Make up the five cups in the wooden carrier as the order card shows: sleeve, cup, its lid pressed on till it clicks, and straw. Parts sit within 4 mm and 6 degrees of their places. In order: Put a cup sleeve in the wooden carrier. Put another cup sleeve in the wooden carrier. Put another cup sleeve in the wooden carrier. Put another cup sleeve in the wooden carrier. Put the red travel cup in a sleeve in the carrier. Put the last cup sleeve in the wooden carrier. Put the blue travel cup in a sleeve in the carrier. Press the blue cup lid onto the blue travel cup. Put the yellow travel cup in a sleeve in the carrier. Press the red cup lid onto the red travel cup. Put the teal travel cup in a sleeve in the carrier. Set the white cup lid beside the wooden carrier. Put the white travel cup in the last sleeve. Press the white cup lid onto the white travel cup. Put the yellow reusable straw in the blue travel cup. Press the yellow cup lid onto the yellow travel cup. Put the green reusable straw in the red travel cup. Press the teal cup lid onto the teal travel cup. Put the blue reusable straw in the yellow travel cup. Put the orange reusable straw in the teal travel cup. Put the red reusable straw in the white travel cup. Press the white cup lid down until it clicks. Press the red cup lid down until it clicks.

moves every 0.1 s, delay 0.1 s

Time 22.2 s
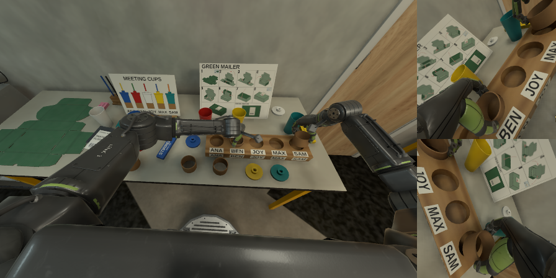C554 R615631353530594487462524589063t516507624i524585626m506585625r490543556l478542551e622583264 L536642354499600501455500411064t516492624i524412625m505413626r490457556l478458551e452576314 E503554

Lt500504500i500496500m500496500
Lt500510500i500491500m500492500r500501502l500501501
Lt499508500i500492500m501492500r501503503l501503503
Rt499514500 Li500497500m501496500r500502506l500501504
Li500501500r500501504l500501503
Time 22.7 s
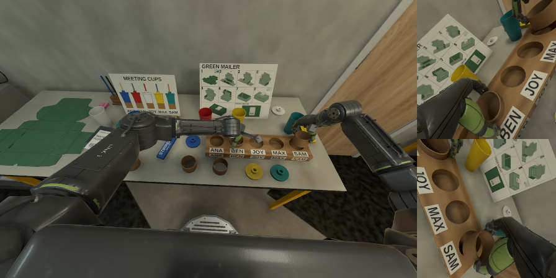C554 R616631353530594487462524589063t516507624i524585626m506585625r490543556l478542551e622583264 L536642354499600501455500411082t516501624i524403625m506405626r490459558l478460553e452576314 E503554

L499493500l500499504
R498499499 L499482499501500500500r500500502l501501504
L494476498501498500500t500502500i500498500m500498500r500500502l501501504
L484477496500495500500r500500502
R498498499 L472482493500491500500r500500502e478491503
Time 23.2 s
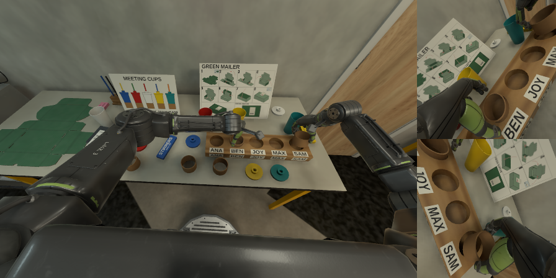C554 R615631353530594487462524589063t514507625i524585626m506585625r490543556l478542551e622583264 L533634354499600502458501409085t515503624i524403625m506403626r490460563l479461559e448573315 E503554

L459488490500487500500r500500502e469493501
L451493489500485500500r500500502e464497498
Rt502515499 L449496489499484500500e464501495
L449499488499483500500e465502493
L448499488500483500500e465503490
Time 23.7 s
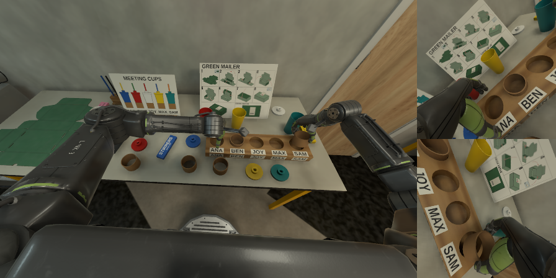C554 R615631353530594487462524589063t515507625i524585626m506585625r490543556l478542551e622583264 L509630348500600501486501401086t515504624i524403625m506403626r490460566l479461559e429571313 E503554

L448500488500484500500e466500489
L448501489499484500500
L448501489499483500500
L448500488499483500500
L449500488500484501500e468498482
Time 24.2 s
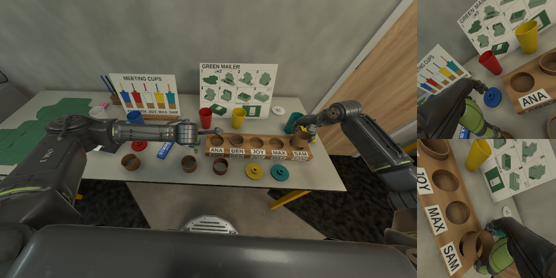C554 R615631353530594487462524589063t515507625i524585626m506585625r490543556l478542551e623583265 L480630342500600501517501402086t515504624i524403625m506403626r490460566l479461559e409572305 E503554

L449501488500484501500e469496481
L449501489500483500500e469497478
L448500489499483500500e469495476
L448500489499484500500e471492475
L449501488500484500500
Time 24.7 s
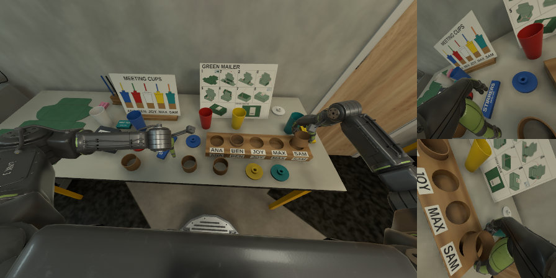C554 R616631353530594487462524589063t515507624i524585626m506585625r490543556l478542551e623583265 L453631336500600501547501412086t515504624i524403625m506403626r490460566l479461559e392569292 E503554

L449501488500484500500
L449500489500484500500
L449501489500483500500
L449502488500483500500
L451504489500484500500e484486474
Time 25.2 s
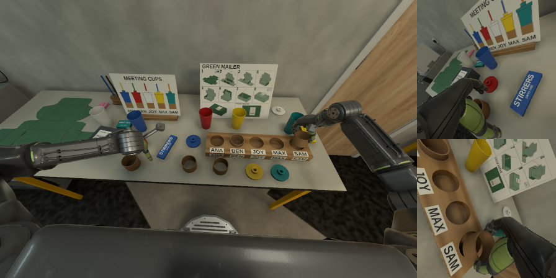C554 R616631354530594487462524589063t515507625i524585626m506585625r490543556l478542551e623583265 L425632329500600501572501431086t515504624i524403625m506403626r490460566l479461559e379564275 E503554

L455507490500485500500e487488477
L463510492500488500500
L476513494500492501500
L487511497500496501500
hold
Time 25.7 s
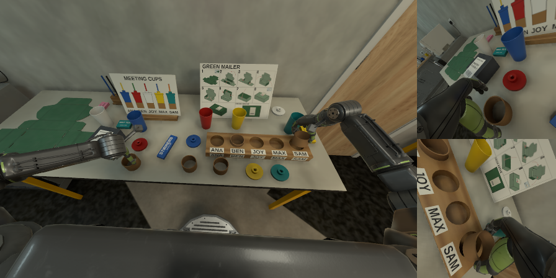C554 R616631354530594487462524589063t515507624i524585626m506585625r490543556l478542551e623583265 L408638326499600501584501446086t515504624i524403625m506403626r490460566l479461559e375561267 E503554

R500499499500499500500
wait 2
L500499499
R500499499
R501500499
L501500499
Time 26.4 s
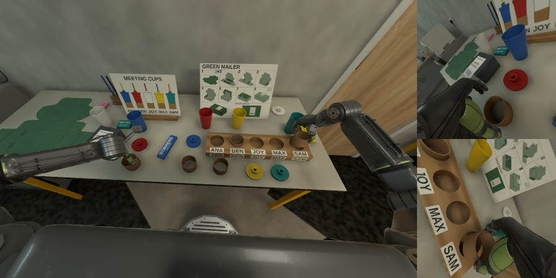C554 R616631354531594488461524589063t515507625i524585626m506585625r490543556l478542551e623583265 L408638326499600501584501446086t515504624i524403625m506403626r490460566l479461559e374561266 E503554

R500499499
hold
hold
R499500497500497501500
R498502495501495502500
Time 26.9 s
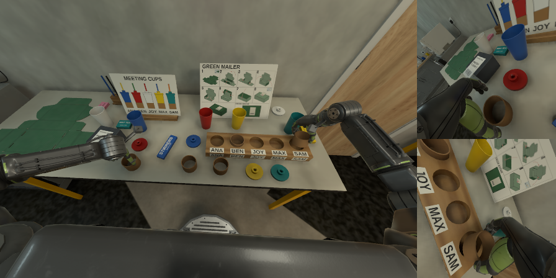C554 R616631354530594488461524589063t515507625i524585626m506585625r490543556l478542551e623583265 L408638326499600501584501446086t515504624i524403625m506403626r490460566l479461559e375562267 E503554

R499506496
R500509498500499501500
R499507502
R497502504
R497500505502500500500
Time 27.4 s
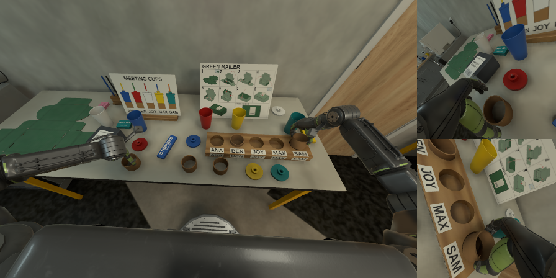C554 R615635353529595490456523587063t515507624i524585626m506585625r490543556l478542551e623584264 L408638326499600501584501446086t515504624i524403625m506403626r490460566l479461559e375562267 E503554

R498500503504500501500
R500502499506501503500t500514500m500494500
R501503496508501504500
R502506495510501504500 L500499500
R503509494510501505500t501517499
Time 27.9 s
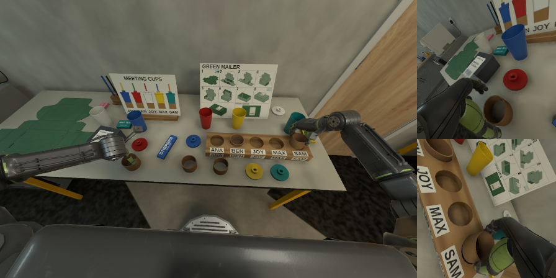C554 R615637354524597501457510590063t515505625i524584626m506584626r490543556l478542551e624585259 L408638326499600501584501446086t515504624i524403625m506403626r490460566l479461559e375562267 E503554

R502511493509501504500
R502512494507501503500
R501508496
R501502498
R500499499501500500500t501514499
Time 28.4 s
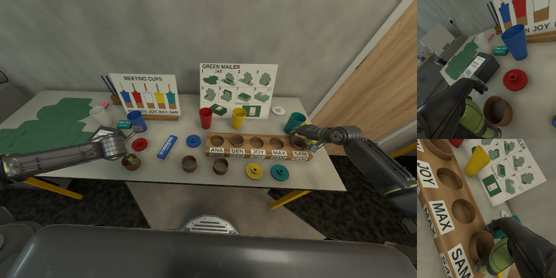C554 R616642352520598510458499591063t515507624i524585626m506585626r490543556l478542551e626586252 L408638326499600501584501446086t515504624i524403625m506403626r490460566l479461559e375562267 E503554

hold
hold
Rt501511500i499495499m500495499 L501509499
Rt500504500i500498500m500498500 L502518499499500499500
Rt500499500i500501500m500501500 L502516499
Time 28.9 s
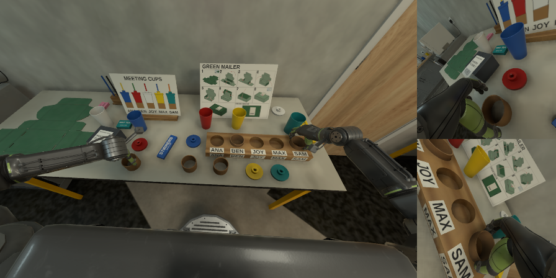C554 R616642352519598511458499591064t515506624i524586625m506585626r490543556l478542551e626586252 L409642326500600500584500446086t515504624i524403625m506403626r490460566l479461559e375563268 E503554

Rt500497500i500503500m500503500 L500510499
Rt500495500i500505500m500505500 L500505499
R500499499t500492500i500509500m500510500r500498504l500498504
Rt500494500i500507500m500508500l500499503
Rt500497500i499503500m500504499r500498507l501498506 Lt500494500i500506500m500505500
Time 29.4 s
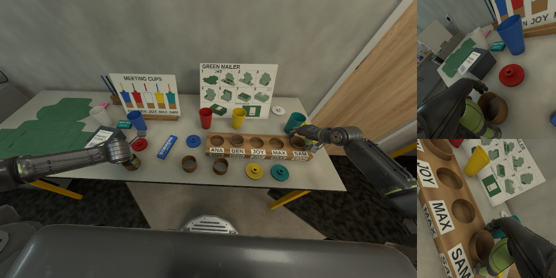C554 R616642352520598511458499591082t515498624i524595625m506595626r490541559l478540553e626586252 L409645326500600500584500446086t515504624i524403625m506403626r490460566l479461559e376565269 E503554

Rr500500504l501500503 Lt500488500i500512500m500511500
Rt500501500r500500504l500500503 Lt500488500i500511500m500511500
Rr500500502l500500502 Lt500493500i500504500m500506500
Rr500500502 Lt500496500i500501500m500501499
Rr500500502 Lt500490500i500504500m500503499r500500497l500500498
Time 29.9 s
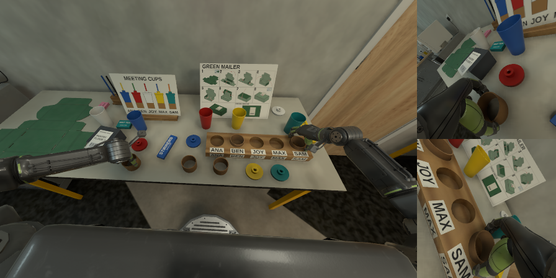C554 R616642352519598511458499591081t515499624i523595625m506595625r490541564l478540558e626586252 L409645326500600500584500446067t515494624i524412626m506412626r490460566l479461559e376565269 E503554

R500497499l501500501 L500497499t500486500i499507500m500506499l501500497
R500487499r500499501 L500489500r500500497
R498476499t500498500i500503500m500503500 L503479502500501500500t501486499i499509500m500508499r500500497l501499497
R491473496500498500500l500499501 L512473508500504500500r500500497
R481477493499496501500t500498500 L521472514500507500500l500500498
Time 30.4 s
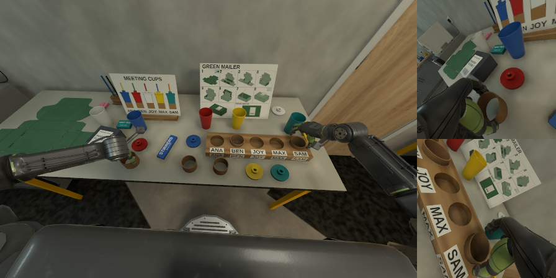C554 R614634352519598511456499590085t515497624i523597625m506597625r490540566l479539559e628583251 L411637328500600500583500444064t515492625i524413626m506413625r490460561l479460555e376563269 E503554

R467484490499494502500 L528474520500509500500t501486499r500500497l500500498
R455491487498491503500 L532478523500510500500e513501526
R450496484498490503500 L534480523500510500500r500499497l500499498e515498529
R448498484498490503500 L532481522500510500500e516499527
R448500484498490503500 L528487519501509500500
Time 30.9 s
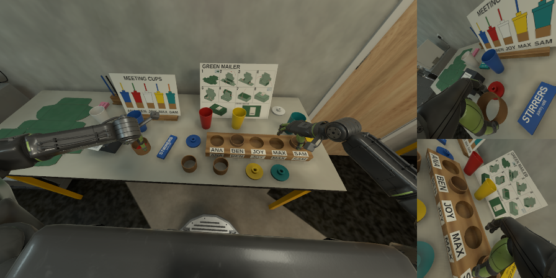C554 R590630344513599510443499582086t515496624i523598625m506598625r490540566l479539560e627584251 L428625340500600499571500430064t515492624i524414626m506413625r490459557l479460552e382562282 E503554

R448500484498490503500 L523494515501507500500r499499499l500499499
R448500484498490503500 L514503510500504500500
R448500484497490503500 L507510505500502500500
R448500484497490503500 L502509501m500506500r500498499
R448500484498489502500
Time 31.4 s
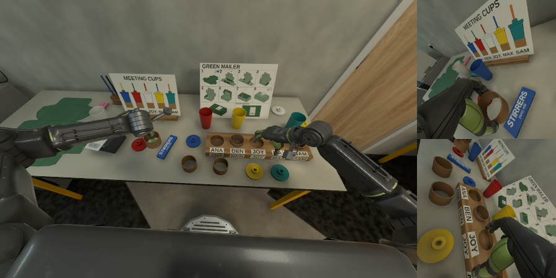C554 R564630337507599508430500571086t515496624i523598625m506598625r490540566l479539560e623590255 L435627345499600499566500425063t515492624i524413626m506415625r490458556l478459552e387565288 E503554

R449500484498490502500 L500499499
R449500484497490503500
R448501485497490502500
R449502485497490502500
R454504486498491502500
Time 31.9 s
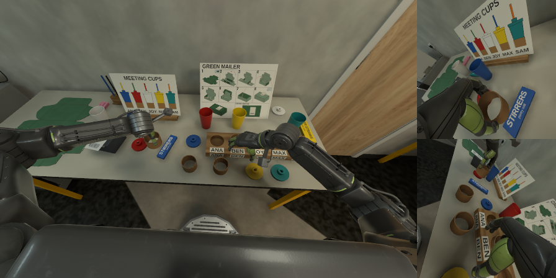C554 R533632327502600503416500554086t515496624i523598625m506598625r490540566l479539560e608601267 L435627346500600500566500425063t515492624i524413626m506415625r490457556l478459551e387565288 E503554

R462507488498492502500
R473509491498494501500
R483510494499497501500
R490509496500498501500
R494506497
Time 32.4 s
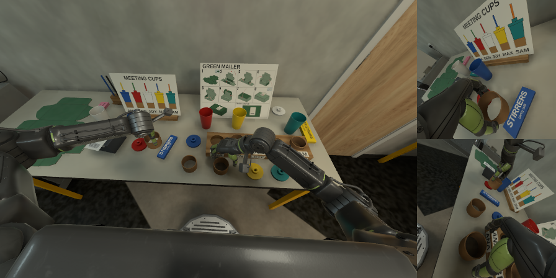C554 R519637323500600500411500546086t515496624i523598625m506598625r490540566l479539560e600606271 L435627345500600500566500425063t515492624i524413626m506415625r490457556l478459551e387565288 E503554

R498503498
hold
hold
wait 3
R501499500
hold
